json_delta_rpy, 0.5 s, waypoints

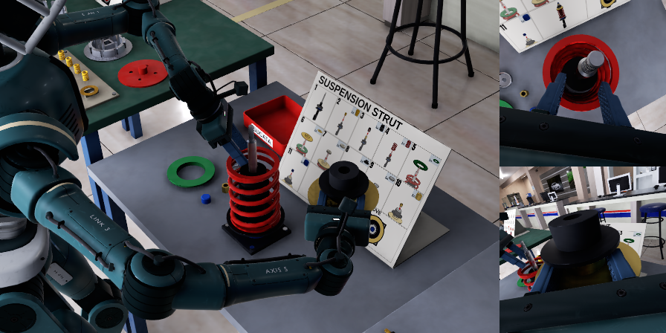R 590 -300 1084, 47 88 0, 88 -47 0, 54. L 479 5 981, 47 -15 -87, -31 -95 -1, 46. Base. Camera 147 -1304 2022, 20 75 -63, 96 -29 -4

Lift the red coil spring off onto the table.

{"right": {"position": {"x": -0.2, "y": -0.4, "z": 2.0}, "rotation": {"roll": 0.3, "pitch": -0.2, "yaw": 0.0}, "grip": 0.38}, "left": {"position": {"x": 20.9, "y": -7.1, "z": -32.3}, "rotation": {"roll": -0.2, "pitch": -0.3, "yaw": 0.0}}, "base": {"forward": -0.4, "left": 0.1, "turn_left": 0.0}}
